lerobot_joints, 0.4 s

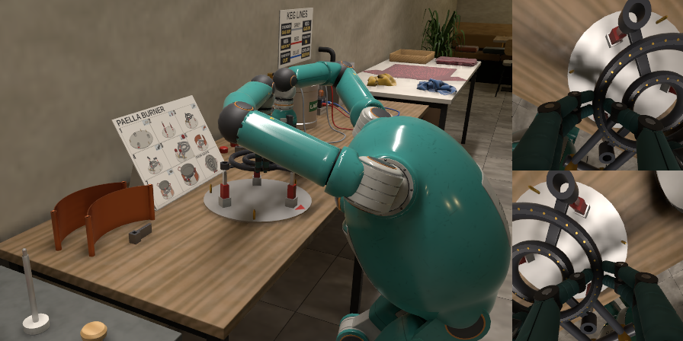R joints 136 98 -84 133 115 -91 -157, 369 -258 146, 0 0 -100, -75 -66 0, 9, tips 0 -14 145, 12 13 146, -12 12 146. L joints 137 26 -74 88 -72 92 21, 408 -121 146, -1 -1 -100, 30 -95 1, 9, tips 0 15 144, 12 -12 145, -12 -11 145. Torso joints 350. Base. Camera 116 1253 650, 20 -92 -34, -97 -22 1
{"right_j1.pos": 136.4, "right_j2.pos": 97.7, "right_j3.pos": -84.4, "right_j4.pos": 132.9, "right_j5.pos": 115.3, "right_j6.pos": -91.4, "right_j7.pos": -156.9, "right_grip.pos": 7, "right_thumb_x.pos": 0.0, "right_thumb_y.pos": -13.9, "right_thumb_z.pos": 144.9, "right_index_x.pos": 11.5, "right_index_y.pos": 12.6, "right_index_z.pos": 145.9, "right_middle_x.pos": -11.5, "right_middle_y.pos": 12.4, "right_middle_z.pos": 146.0, "left_j1.pos": 136.7, "left_j2.pos": 25.5, "left_j3.pos": -74.4, "left_j4.pos": 87.9, "left_j5.pos": -72.2, "left_j6.pos": 92.5, "left_j7.pos": 20.6, "left_grip.pos": 7, "left_thumb_x.pos": 0.0, "left_thumb_y.pos": 15.0, "left_thumb_z.pos": 144.2, "left_index_x.pos": 11.5, "left_index_y.pos": -11.6, "left_index_z.pos": 145.5, "left_middle_x.pos": -11.5, "left_middle_y.pos": -11.4, "left_middle_z.pos": 145.5, "t1.pos": 349.8, "forward.pos": 0.0, "left.pos": 0.0, "turn_left.pos": 0.0}

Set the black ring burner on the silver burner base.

{"right_j1.pos": 135.3, "right_j2.pos": 97.6, "right_j3.pos": -84.6, "right_j4.pos": 133.5, "right_j5.pos": 113.8, "right_j6.pos": -90.5, "right_j7.pos": -157.0, "right_grip.pos": 0, "right_thumb_x.pos": 0.0, "right_thumb_y.pos": 16.0, "right_thumb_z.pos": 127.8, "right_index_x.pos": 11.5, "right_index_y.pos": -10.8, "right_index_z.pos": 134.2, "right_middle_x.pos": -11.5, "right_middle_y.pos": -10.7, "right_middle_z.pos": 134.8, "left_j1.pos": 136.0, "left_j2.pos": 25.7, "left_j3.pos": -74.8, "left_j4.pos": 88.9, "left_j5.pos": -73.1, "left_j6.pos": 91.4, "left_j7.pos": 21.5, "left_grip.pos": 0, "left_thumb_x.pos": 0.0, "left_thumb_y.pos": -13.4, "left_thumb_z.pos": 128.0, "left_index_x.pos": 11.5, "left_index_y.pos": 10.9, "left_index_z.pos": 134.2, "left_middle_x.pos": -11.5, "left_middle_y.pos": 10.2, "left_middle_z.pos": 134.4, "t1.pos": 349.9, "forward.pos": 0.0, "left.pos": 0.0, "turn_left.pos": 0.0}
